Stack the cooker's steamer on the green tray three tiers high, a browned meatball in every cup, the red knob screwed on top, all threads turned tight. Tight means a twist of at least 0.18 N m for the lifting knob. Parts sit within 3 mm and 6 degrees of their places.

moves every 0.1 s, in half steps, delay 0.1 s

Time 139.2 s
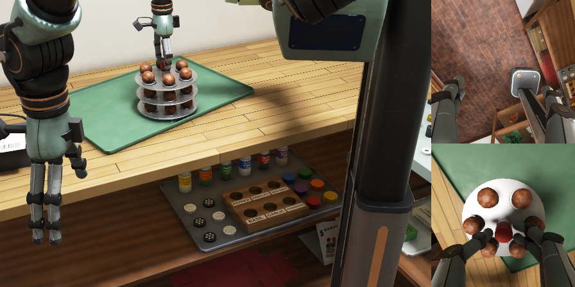C532 R465648606500600500460500591033t500474645i512525647m488525646e545595602 L448614400500600500509500600126t500575645i512426647m488426647e494496374

R504498500500380500500
R502498501500380500500
R502498501500382500500
R503498499500382500500
R503498499500380500500
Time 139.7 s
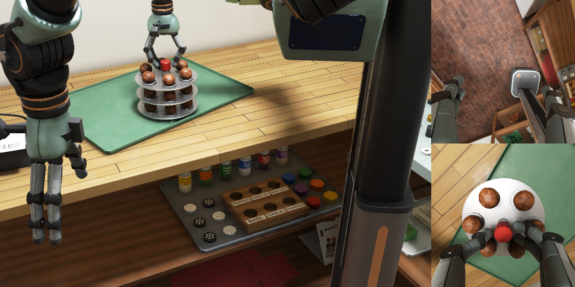C532 R466648607500600500400500494034t500474645i512525647m488525646e545595602 L448614400500600500509500600126t500575645i512426647m488426647e494496374

R503498499500382500500
R502498501500382500500
R502498501500380500500
R500498500500380500500
R501498498500380500500
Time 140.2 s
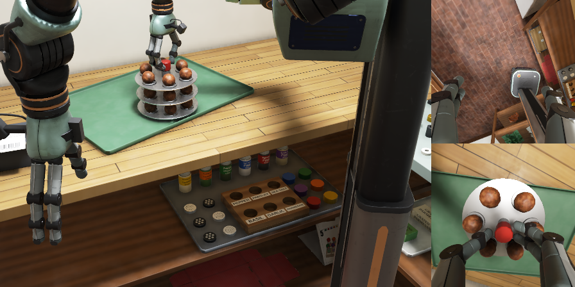C532 R465648607500600500459500409034t500474645i512525647m488525646e545595602 L448614400500600500509500600126t500575645i512426647m488426647e494496374

R503498499500382500500
R503498499500378500500
R503498499500380500500
R501498498500380500500t500504500i500496500m500496500
R501498498500380500500t500509500i500493500m500493500
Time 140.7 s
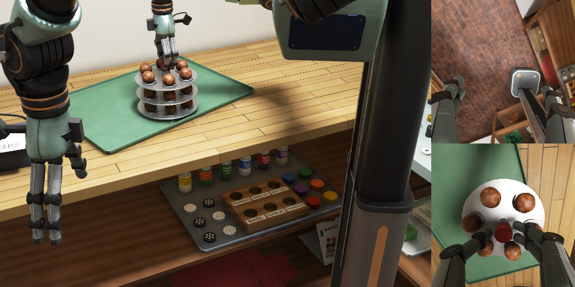C532 R465648607500600500552500415034t500474645i512525647m488525646e545595602 L448614400500600500509500600126t500575645i512426647m488426647e494496374

R501498498500388500500t500504499i500497499m500497499
R503498499500430500500t500502500i500498500m500498500
R503498499500472500500t500499500i500498500m500496500
Ri500501500
Ri500501500
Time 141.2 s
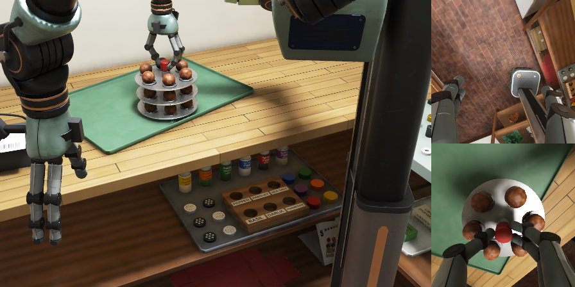C532 R465649607501600500593499464025t500477646i512520646m488519647e545595602 L448614400500600500509500600126t500575645i512426647m488426647e494496374

R503498499502508501500t500504498i500498499m500499499
R502498501500548500500t500508498i500495499m500497499
R502498501500592500500t500507498
R502498501500616500500
R503498499500620500500t500506498i500495499m500494498
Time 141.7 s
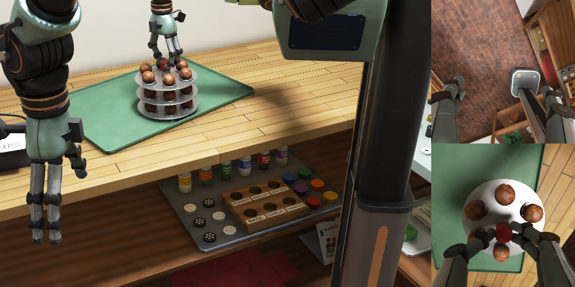C532 R465649607500600500568500427023t500479645i512519646m488519647e544595602 L448614400500600500509500600126t500575645i512426647m488426647e494496374

R503498499500620500500t500508497i500494498m500493497
R503498499502618501500t500509497i500493498m500492497
R503498499502620501500t500510496i500492497m500492497
R503498499500622500500t500509497i500493498m500493498
R503498499500620500500t500510497m500492498
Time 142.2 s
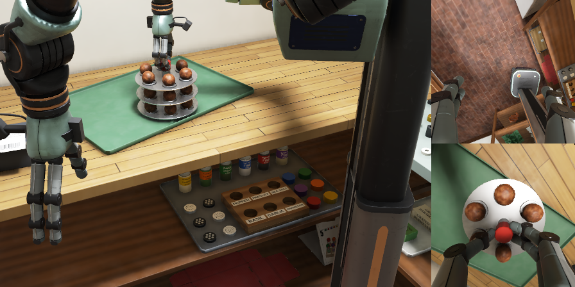C532 R466649607500600500457500410022t500480645i512518646m488519646e545595602 L448614400500600500509500600126t500575645i512426647m488426647e494496374

R503498499500620500500t500511496i500492497m500491497
R504498498500620500500
R504498498500620500500t500512496i500491497m500490497
R503498499500618500500
R503498499500620500500
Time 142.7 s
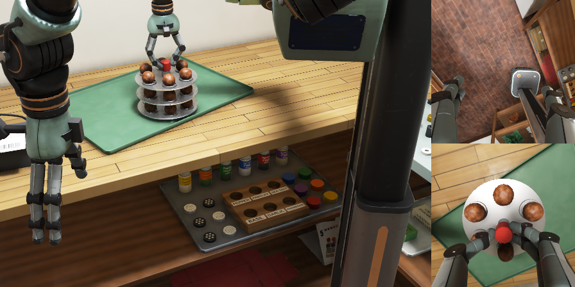C532 R466649607500600500400500497021t500480645i512518646m488519646e545595602 L448614400500600500509500600126t500575645i512426647m488426647e494496374

R503498499500620500500
R501498498500618500500
R501498498500620500500t500510497i500492498m500491497
R501498498500620500500t500512496i500491498m500490497
R501498498500620500500
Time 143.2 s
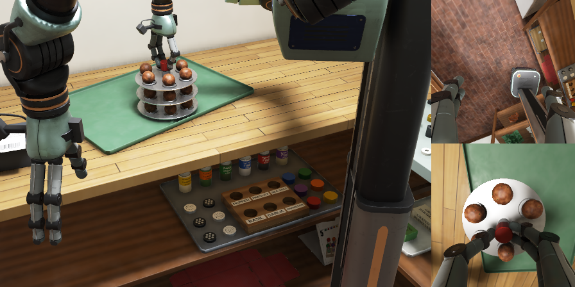C532 R465649606500600500451501587021t500480645i512518646m488519646e545595602 L448614400500600500509500600126t500575645i512426647m488426647e494496374

R501498498500620500500
R501498498500620500500
R503498499500622500500
R503498499500618500500
R503498499501618498500t500509497i500493498m500492498
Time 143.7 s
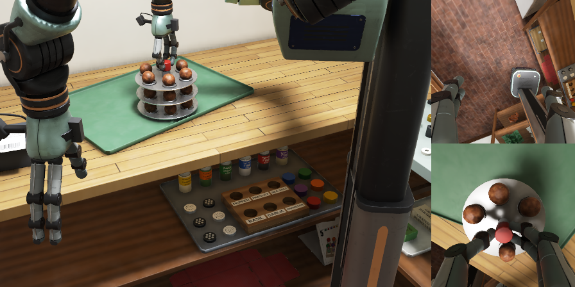C532 R465649607500600500555500584021t500480645i512518646m488519646e545595602 L448614400500600500509500600126t500575645i512426647m488426647e494496374

R503498499501620498500t500503499i500498499m500497499
R503498499500612500500t500499500i500501500m500501500
R503498499500570500500t500498500i500502500m500502500
R503498499500518500500t500497500i500503500m500503500
R501498498502458501500t500497500i500504500m500504500
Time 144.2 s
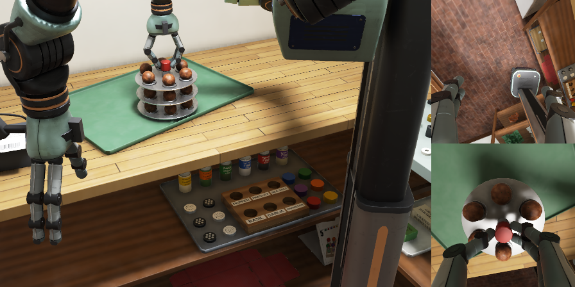C532 R465649607501600500597500526026t500477645i512520646m488521647e544595602 L448614400500600500509500600126t500575645i512426647m488426647e494496374

R503498499502408501500t500497500
R503498499500384500500i500503500m500503500
R503498499500380500500i500502500
R503498499500380500500
R503498499500378500500i500501500
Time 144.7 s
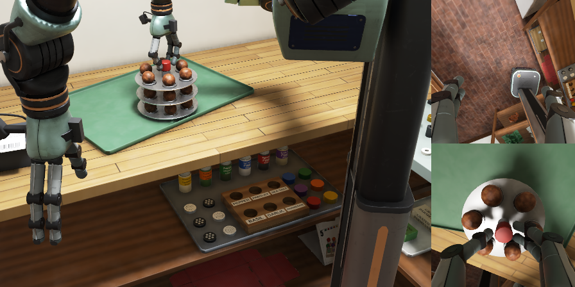C532 R465649606500600500534500594033t500475645i512524646m488524647e545595602 L448614400500600500509500600126t500575645i512426647m488426647e494496374

R504498500500380500500
R504498500500380500500
R503498499500380500500t500499500
R503498499498380499500
R503498499498382499500
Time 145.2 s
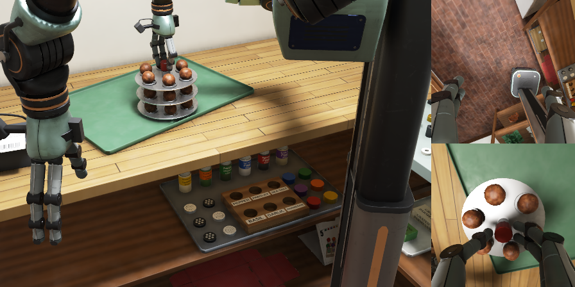C532 R466649607500600500432500573034t500474645i512525646m488525647e545595602 L448614400500600500509500600126t500575645i512426647m488426647e494496374

R503498499500380500500
R503498499499380502500
R503498499500380500500
R503498502500382500500
R502498501500382500500
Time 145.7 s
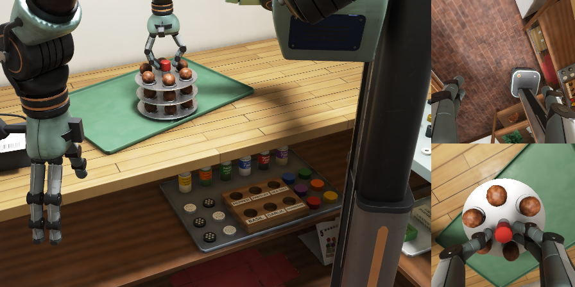C532 R466649607500600500404500474034t500474645i512525646m488525647e545595602 L448614400500600500509500600126t500575645i512426647m488426647e494496374

R502498501500380500500
R501498498500378500500
R501498498500380500500
R503498499500382500500
R502498501500382500500
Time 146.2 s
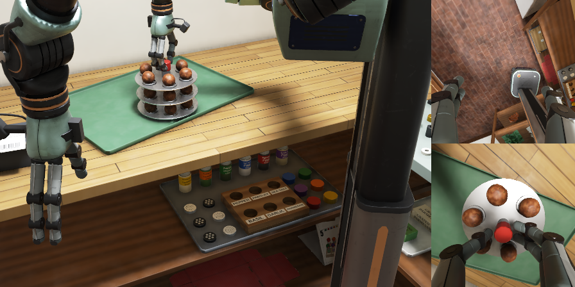C532 R465649607500600500479500402034t500474645i512525646m488525647e545595602 L448614400500600500509500600126t500575645i512426647m488426647e494496374

R502498501500380500500
R501498498500380500500
R501498498500380500500t500504500i500496500m500496500
R501498498500378500500t500511500i500490500m500490500
R503498499500388500500t500503499i500498499m500497499
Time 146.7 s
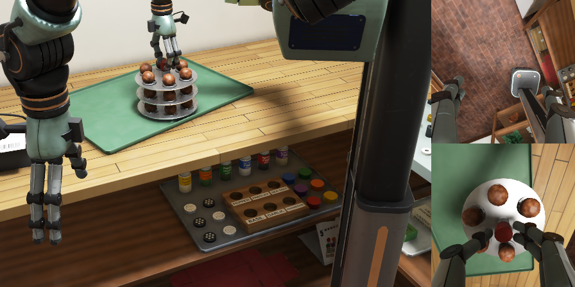C532 R465649607500600500570500429031t500475645i512523646m488523647e545595602 L448614400500600500509500600126t500575645i512426647m488426647e494496374

R503498499500432500500t500502500i500498500m500498500
R503498499500472500500t500503499i500498499m500498499
Rt500509498i500493499m500493499
Rt500514495i500490497m500490497
R503498499500508500500t500512496i500491498
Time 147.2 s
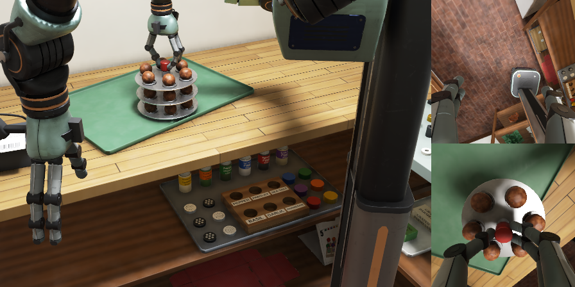C532 R465649607500600500593500463022t500480645i512519646m488519646e544595602 L448614400500600500509500600126t500575645i512426647m488426647e494496374

R503498499500548500500t500510497i500494498m500493498
R503498499500592500500t500509497
R503498499500616500500
R503498499502620501500t500510497i500494498
R503498499502620501500
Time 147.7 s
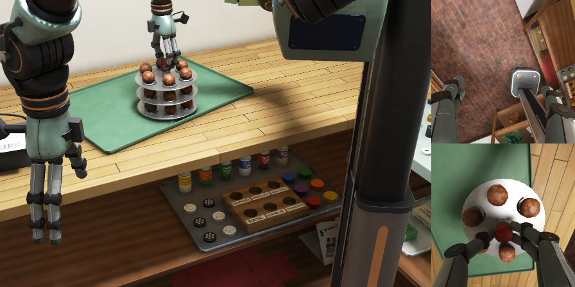C532 R465649607501600500541500409022t500480645i512518646m488519646e545595602 L448614400500600500509500600126t500575645i512426647m488426647e494496374

R503498499500620500500t500511496i500492498m500491497
R503498499500620500500t500513495m500490497
R503498499500620500500i500491497
R503498499500620500500
R504498498500620500500
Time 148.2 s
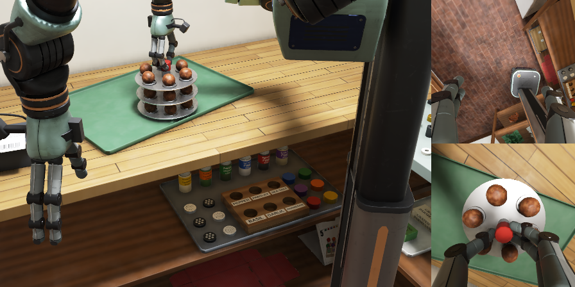C532 R466649607501600500438500421021t500480645i512518646m488518646e545595602 L448614400500600500509500600126t500575645i512426647m488426647e494496374

R504498498502620501500
R504498498502622501500
R503498499500618500500
R503498499500618500500
R502498497500618500500
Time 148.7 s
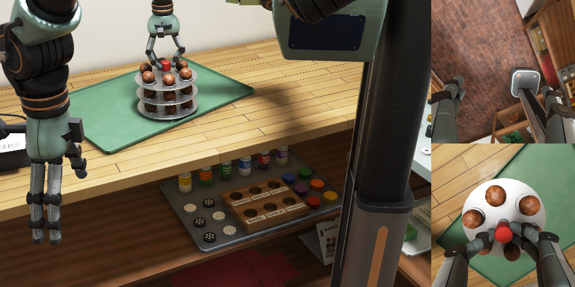C532 R466649607500600500402500517021t500480645i512518646m488518646e545595602 L448614400500600500509500600126t500575645i512426647m488426647e494496374

R502498497500622500500t500512496i500492498m500491497
R501498498500620500500t500513495i500491497m500490496
R501498498500618500500
R501498498500618500500
R501498498500618500500m500490497
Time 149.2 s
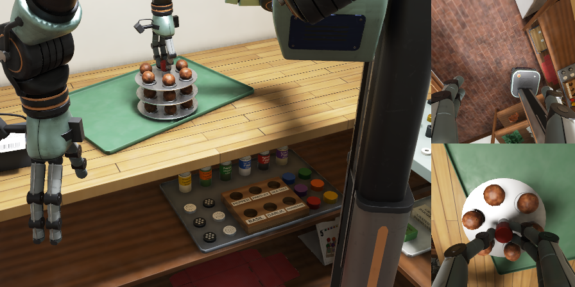C532 R465649606500600500470500596021t500480645i512518646m488519646e545596602 L448614400500600500509500600126t500575645i512426647m488426647e494496374

R501498498500622500500
R501498498500620500500
R503498499500620500500
R503498499500620500500t500510497i500493498m500492498
R502498501500620500500t500503499i500498499m500497499
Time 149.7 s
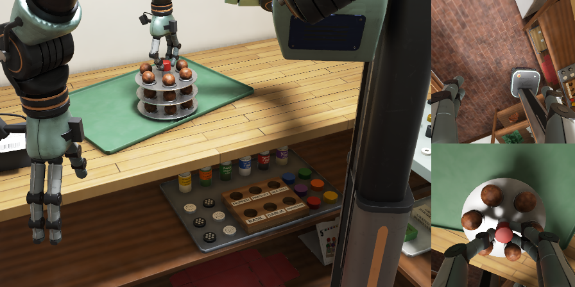C532 R465649606500600500572500570021t500480645i512518646m488519646e545596602 L448614400500600500509500600126t500575645i512426647m488426647e494496374

R502496501500612500500t500499500i500501500m500501500
R503498499502570501500t500498500i500502500m500502500
R503498499502518501500t500497500i500503500m500503500
R503498499500456500500t500496500i500504500m500504500
R503498499500408500500
